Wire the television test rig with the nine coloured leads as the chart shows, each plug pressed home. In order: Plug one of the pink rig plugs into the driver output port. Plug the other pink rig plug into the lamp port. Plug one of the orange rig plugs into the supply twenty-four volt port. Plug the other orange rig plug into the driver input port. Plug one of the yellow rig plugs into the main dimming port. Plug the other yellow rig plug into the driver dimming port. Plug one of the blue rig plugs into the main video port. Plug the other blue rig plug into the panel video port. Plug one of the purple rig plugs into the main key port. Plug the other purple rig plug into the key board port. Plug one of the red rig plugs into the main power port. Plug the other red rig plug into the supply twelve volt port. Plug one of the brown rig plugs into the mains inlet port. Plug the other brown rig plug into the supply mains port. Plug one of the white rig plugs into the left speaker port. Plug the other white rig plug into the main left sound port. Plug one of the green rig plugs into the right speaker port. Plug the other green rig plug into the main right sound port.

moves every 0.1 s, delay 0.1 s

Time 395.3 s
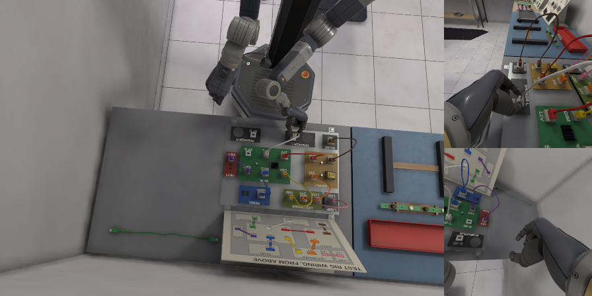C576 R502743356498600501451500413017t516524625i515570625m506543574r490541566l479539559e523752426 L573787337508579439403492477002t507466624i516444626m507455563r490457556l478458551e589746423

L503501500500501501500
L504502500501501502500
L503502500
L501501500
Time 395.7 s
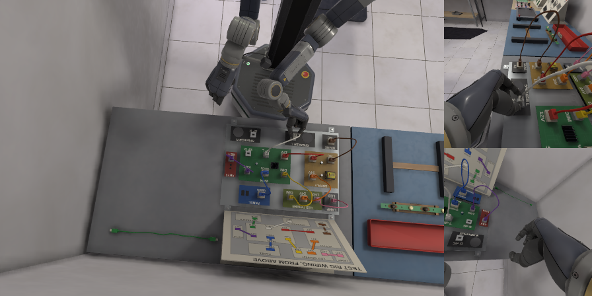C576 R502743356498600501451500413017t516524625i515570625m506543574r490541566l479539559e523752426 L574788337506580440403491478002t507466624i516444626m507455563r490457556l478458551e590747423

L499501501
L498501501
L498501501
L499500501
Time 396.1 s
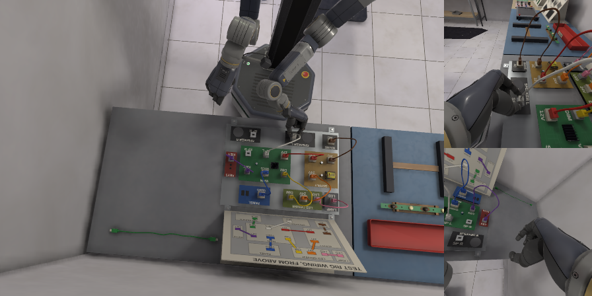C576 R502743356498600501451500413017t516524625i515570625m506543574r490541566l479539559e523752426 L573789337506580440403491478002t507466624i516444626m507455563r490457556l478458551e590746423

L502500501
L504501500
hold
hold
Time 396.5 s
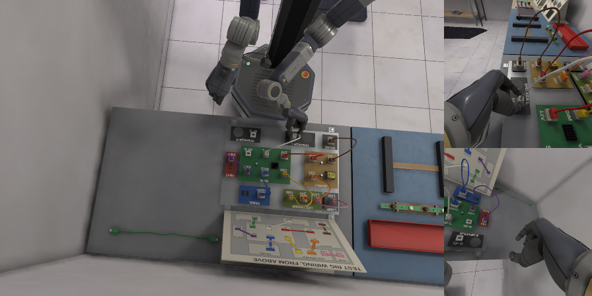C576 R502743356498600501451500413017t516524625i515570625m506543574r490541566l479539559e523752426 L574789337506580440403491478002t507466624i516444626m507455563r490457556l478458551e590746423

L501500501
hold
hold
hold
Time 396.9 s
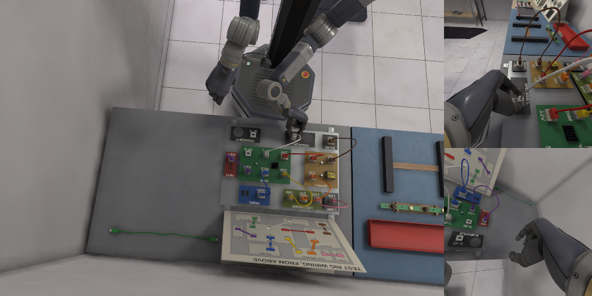C576 R502743356498600501451500413017t516524625i515570625m506543574r490541566l479539559e523752426 L574789337506580440403491478002t507467624i516444626m507455563r490457556l478458551e590746423

hold
hold
L501501500503501500500
L500501500507501499500t504485496i502514495
